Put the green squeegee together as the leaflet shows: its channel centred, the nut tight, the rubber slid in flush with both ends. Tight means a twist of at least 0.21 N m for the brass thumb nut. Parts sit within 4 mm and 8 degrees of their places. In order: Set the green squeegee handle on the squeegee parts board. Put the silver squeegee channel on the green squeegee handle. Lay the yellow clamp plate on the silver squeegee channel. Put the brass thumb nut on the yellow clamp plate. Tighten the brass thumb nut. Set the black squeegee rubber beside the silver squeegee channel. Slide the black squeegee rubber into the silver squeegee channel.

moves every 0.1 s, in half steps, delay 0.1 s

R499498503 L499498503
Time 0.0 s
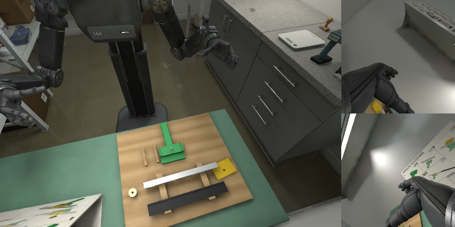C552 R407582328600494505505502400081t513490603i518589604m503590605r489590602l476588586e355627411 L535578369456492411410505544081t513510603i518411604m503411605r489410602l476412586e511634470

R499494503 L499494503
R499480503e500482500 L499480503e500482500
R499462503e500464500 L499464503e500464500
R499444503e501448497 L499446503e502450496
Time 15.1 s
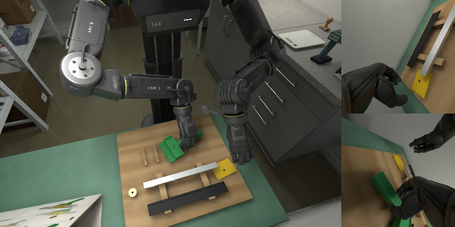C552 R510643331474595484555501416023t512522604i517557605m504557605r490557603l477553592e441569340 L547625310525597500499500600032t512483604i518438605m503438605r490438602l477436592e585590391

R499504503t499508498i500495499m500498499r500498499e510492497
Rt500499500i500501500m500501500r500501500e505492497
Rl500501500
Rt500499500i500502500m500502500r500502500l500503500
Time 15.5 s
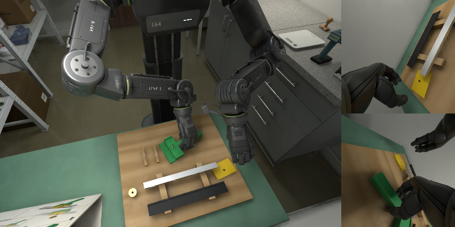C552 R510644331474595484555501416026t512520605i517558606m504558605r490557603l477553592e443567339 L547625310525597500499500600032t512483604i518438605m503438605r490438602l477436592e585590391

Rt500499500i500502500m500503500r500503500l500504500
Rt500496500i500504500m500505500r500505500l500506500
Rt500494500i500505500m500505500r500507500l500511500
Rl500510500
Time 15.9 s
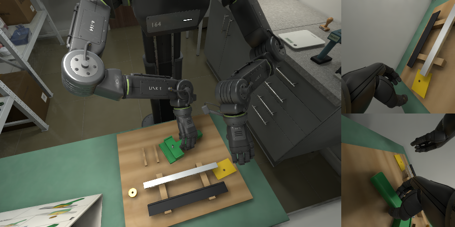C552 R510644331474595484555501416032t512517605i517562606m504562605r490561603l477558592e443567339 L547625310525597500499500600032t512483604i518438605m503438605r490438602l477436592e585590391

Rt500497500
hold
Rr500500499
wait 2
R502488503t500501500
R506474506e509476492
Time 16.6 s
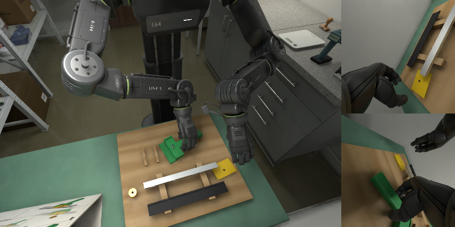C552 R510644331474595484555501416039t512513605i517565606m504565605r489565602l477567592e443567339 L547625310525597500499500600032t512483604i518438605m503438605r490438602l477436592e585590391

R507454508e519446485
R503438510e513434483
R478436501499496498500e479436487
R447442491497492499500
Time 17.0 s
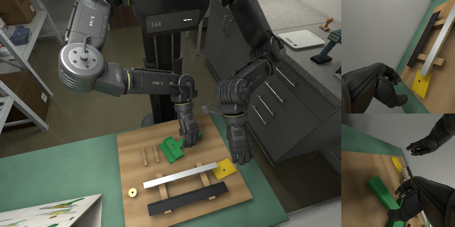C552 R511637332474595484555501416038t512514605i517565606m504565605r489565602l477567592e445560337 L547625310525597500499500600032t512483604i518438605m503438605r490438602l477436592e585590391

R410454480496490498500
R388462474495488496500e369454518 L494498501e501490495
R375470471495488496500e353456534 L482502497500496500500e500476479
R372474470495486496500e342470554 L463506491500492500500e490460459
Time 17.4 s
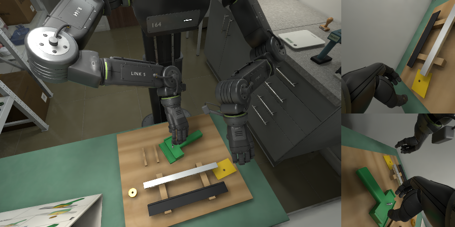C552 R498629329477595480559498420038t512514605i517565606m504565605r489565602l477567592e430552337 L547625310525597500499500600032t512483604i518438605m503438605r490438602l477436592e586590391

R371482468495488496500e335492579 L431516484501484502500e468436428
R371490468495486496500e338508600 L404522477501476502500e435420408
R368496467495488496500e354508612 L388524470500470500500e403420404
R375498471495488496500 L387524468500470500500e379438418
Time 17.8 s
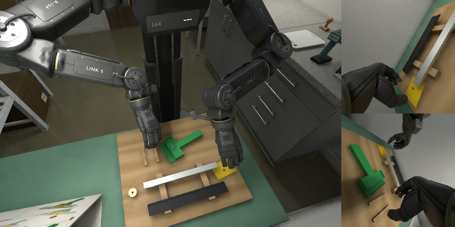C552 R477625323481595476566494425038t512514605i517565606m504565605r489565602l477567592e402549349 L537628308524597502491500600032t512483604i518438605m503438605r490438602l477436592e581581381

R398498475495490496500 L407518475497476499500e388460442
R428498484496492498500e443500570 L433512483498482501500e412478468
R464498493 L464506493
hold
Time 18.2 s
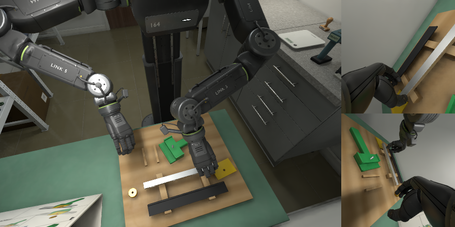C552 R458625319486595473570490430038t512514605i517565606m504565605r489565602l477567592e385549366 L520632303524597506476500597032t512483604i518438605m503438605r490438602l477436592e563572370

R498498501
hold
L501498502500500500500
hold
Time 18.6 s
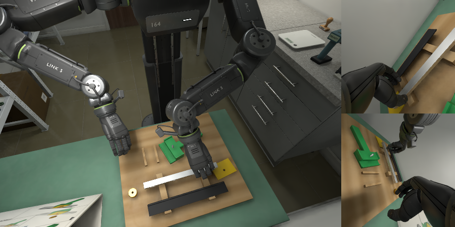C552 R456625318486595472571490430038t512514605i517565606m504565605r489565602l477567592e383549368 L518632302523597506474500597032t512483604i518438605m503438605r490438602l477436592e560572369

hold
hold
L502498503
R504498502
R504498502
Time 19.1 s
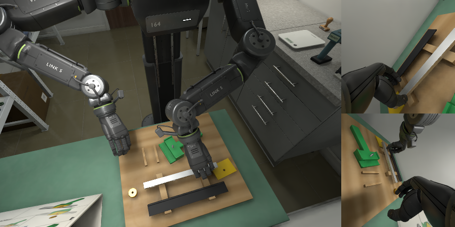C552 R456625318486595472571490430038t512514605i517565606m504565605r489565602l477567592e383549369 L518632302524597507474500596032t512483604i518438605m503438605r490438602l477436592e560572369

hold
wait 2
L504506502
L505516501e494496497
L508528502e491496496
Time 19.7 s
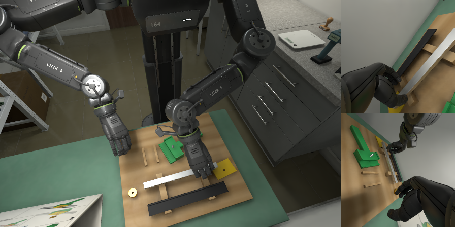C552 R456625318486595472571490430038t512514605i517565606m504565605r489565602l477567592e383549368 L518632302524597506474500596032t512483604i518438605m503438605r490438602l477436592e560572369

L508532502e492500498
L508528502e494506501
L506520503
hold
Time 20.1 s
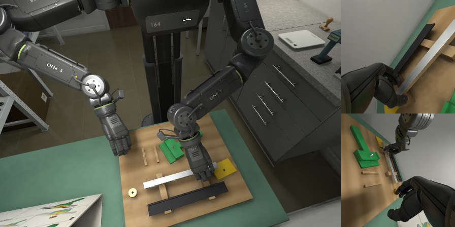C552 R456625318486595472571490430038t512514605i517565606m504565605r489565602l477567592e383549368 L519638302524597507474500597032t512483604i518438605m503438605r490438602l477436592e559572369

hold
hold
Lt500498500i500502500m500502500r500503500l500503500
Lt500495500i500504500m500504500r500505500l500505500
Lr500505500l500505500
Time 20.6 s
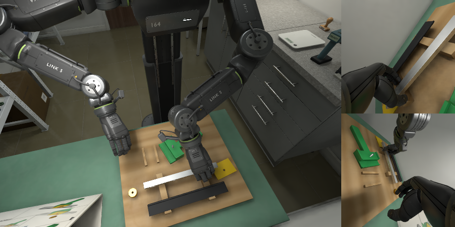C552 R456625318486595472571490430038t512514605i517565606m504565605r489565602l477567592e383549368 L519639302524597506474500597031t512482604i518439605m503438605r490438602l477437592e559572369

Lt500496500i500504500m500504500r500505500l500505500
Lt500496500i500504500m500504500r500505500l500505500
Li500504500m500504500r500505500l500505500
Lt500497500i500504500m500504500r500505500l500505500
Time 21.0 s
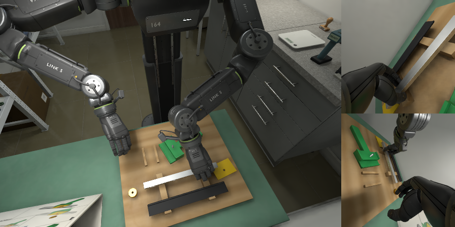C552 R456625318486595472571490430038t512514605i517565606m504565605r489565602l477567592e383549368 L519639302524597506474500596021t512477604i518444605m503443605r490445602l477443592e559572369

Lt500497500i500504500m500504500r500505500l500505500
Lt500501500i500504500m500504500r500505500l500505500
Lt500499500i500501500m500499500r500501500l500502500
Lt501490498i500503499m500500499r500502499
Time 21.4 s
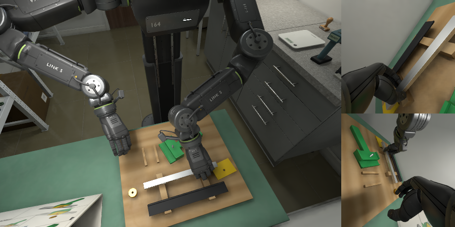C552 R456625318486595472571490430038t512514605i517565606m504565605r489565602l477567592e383549368 L519639302524597506474500597016t512476605i518448605m503448605r489450603l477450592e559572369

Lt502481494i500506497m500503498r500502499
L502498503t502478491i499509496m500505498
L502490503t502480492i499511496
L502480503i499513496m500506498r501503499l500501500
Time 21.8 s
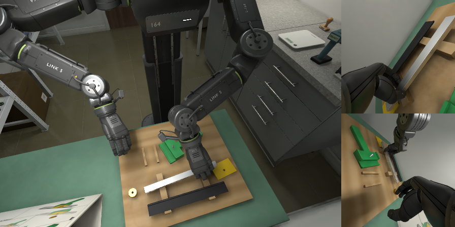C552 R456625318486595472571490430038t512514605i517565606m504565605r489565602l477567592e383549368 L519639302524597507474500597013t513473604i518447605m503447605r489451602l477450592e559572369

L499464503498502501500t500483494e508472491
L498454504500506500500e511460487
L494458506500516500500r500501500e516458488
L489470509500526500500
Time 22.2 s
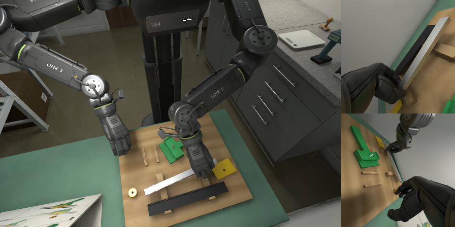C552 R456625318486595472571490430038t512514605i517565606m504565605r489565602l477567592e383549368 L519634302524597506475500597013t514473604i517447605m503448605r490452602l477451592e561569368

L485484511500534500500
L483492510500540500500t499481493
L481496511500544500500
L481498511500544500500
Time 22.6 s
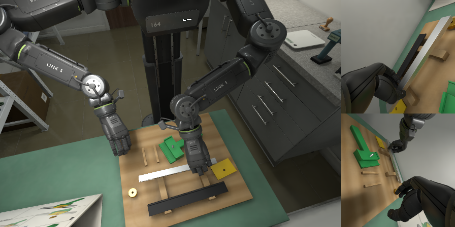C552 R456625318486595472571490430038t512514605i517565606m504565605r489565602l477567592e383549368 L517631303525597502493500600013t513473604i517447605m503448605r490452602l477451592e564565367

L482498513501544502500
L482498513501544502500
L482498513501544502500
L481500511500544500500
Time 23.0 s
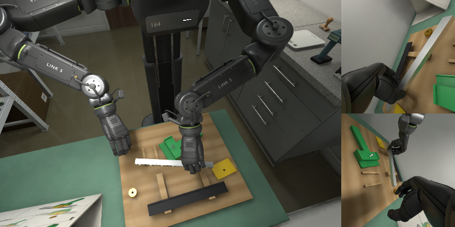C552 R456625318486595472571490430038t512514605i517565606m504565605r489565602l477567592e383549368 L513631305524597495519500598013t513473604i517447605m503448605r490452602l477451592e569564368

L481500511500544500500
L481498511500544500500
L482498513501544502500
L482498513501544502500
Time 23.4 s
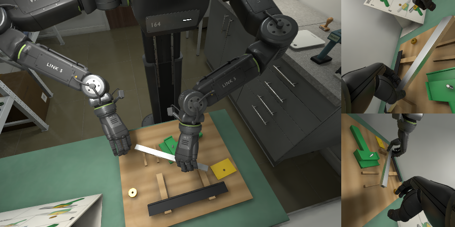C552 R456625318486595472571490430038t512514605i517565606m504565605r489565602l477567592e383549368 L509631306523597489545500589013t513473604i517447605m503448605r490452602l477451592e571563369

L482498513501544502500
L483498510500544500500
L483498510500544500500
L483500510500544500500
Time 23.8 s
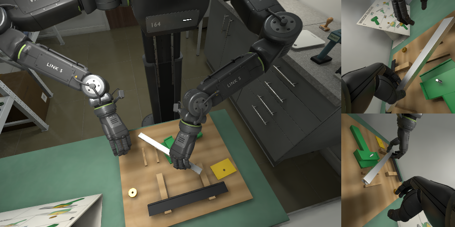C552 R456625318486595472571490430038t512514605i517565606m504565605r489565602l477567592e383549368 L506631307519597484567499575013t513473604i517447605m503448605r490452602l477451592e573561369

L482500513503544501500
L484502512503542501500
L487510510501534502500
L491520508498526501500e485498495
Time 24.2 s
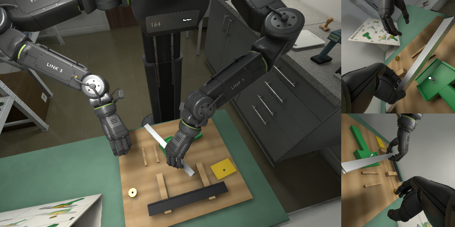C552 R456625318486595472571490430038t512514605i517565606m504565605r489565602l477567592e383549368 L502631309515597480584498555013t512473604i517447605m503448605r490452602l477451592e573558368

L494526506
L498526504500508500500
L500516504t499482493
hold
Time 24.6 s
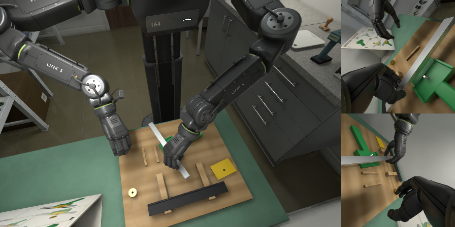C552 R456625318486595472571490430038t512514605i517565606m504565605r489565602l477567592e383549368 L501635309512597478590499544013t512473604i517447605m503448605r490452602l477451592e571559368

hold
hold
hold
L501502502499498503500
L501506502500498507500
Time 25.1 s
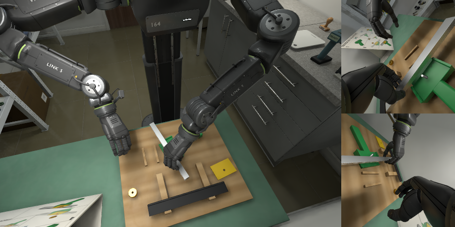C552 R456625318486595472571490430038t512514605i517565606m504565605r489565602l477567592e383549368 L501636309512597478590499544013t512473604i517447605m503447605r490451602l477451592e570559368

L501512502499500510500
L501516502497500511500
L502518503496500509500
L500518504497500506500
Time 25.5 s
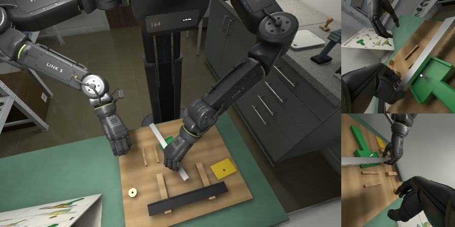C552 R456625318486595472571490430038t512514605i517565606m504565605r489565602l477567592e383549368 L501638309508597478590503544013t512473604i517447605m503447605r490451602l477451592e571562368

L503516505
L502512503
L502510503
L500506504t500486496i500509497m501505498
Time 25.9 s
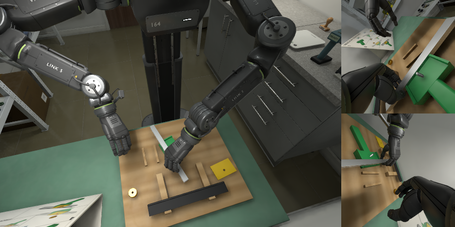C552 R456625318486595472571490430038t512514605i517565606m504565605r489565602l477567592e383549368 L501642309505597477590506544013t512473604i517447605m503447605r490451602l477451592e571565369

Lt500495499i500503499m500502499r500501500
L500500504t500501500i500499500m500499500r500499500l500499500
Li500498500m500498500r500498500l500498500
Lt500501500i500498500m500498500r500497500l500497500
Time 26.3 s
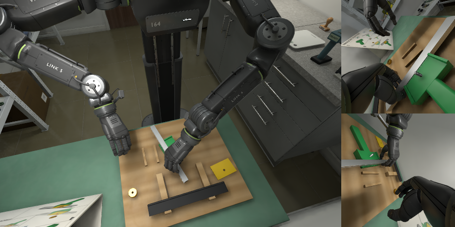C552 R456625318486595472571490430038t512514605i517565606m504565605r489565602l477567592e383549368 L501643309505597477590506544016t512475604i517446605m503446605r489451602l477451592e571565369

Lt500502500i500498500m500498500r500497500l500497500
Lt500506500i500495500m500495500r500494500l500493500
Lt501508500i500494500m500494500r500487500l501490500
Lt501506500m500495500r500490500l500490500
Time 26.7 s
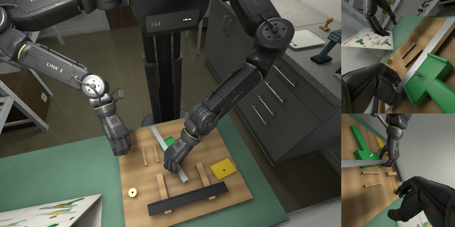C552 R456625318486595472571490430038t512514605i517565606m504565605r489565602l477567592e383549368 L501643309505597477590506544024t512478604i517442605m503442605r489446602l477445592e571565369

hold
Lr500499500
hold
Li501500500
L502492503
L501484506
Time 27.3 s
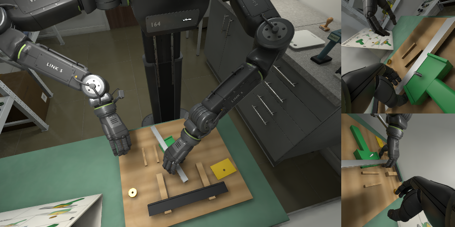C552 R456625318486595472571490430038t512514605i517565606m504565605r489565602l477567592e383549368 L501643309505597477590506544032t512483604i517439605m503439605r489438602l477437592e571565369

L500464512
L499450514
L497446515
L499454514
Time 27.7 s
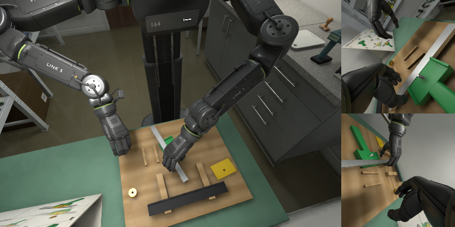C552 R456625318486595472571490430038t512514605i517565606m504565605r489565602l477567592e383549368 L501638310505597477589506544032t512483604i518439605m503439605r489438602l477437592e573563370

L500472512
L500486507
hold
hold
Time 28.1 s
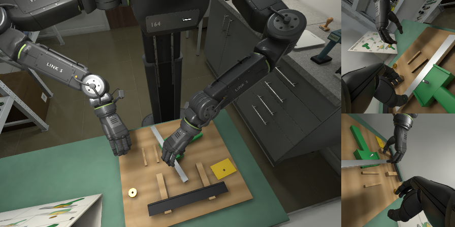C552 R456625318486595472571490430038t512514605i517565606m504565605r489565602l477567592e383549368 L500632312505597477590506544032t512483604i518439605m503439605r489438602l477437592e576560370

hold
Rt500499500i500501500
Rt500494501i499507501m500492497r500495499l500499500
Rt500485501i497516501m500479483r501479489l502486498
Rt500479499i496521498m501473466r502470473l505470485
Rt500482498i496516497m502483467r502475461l505468466
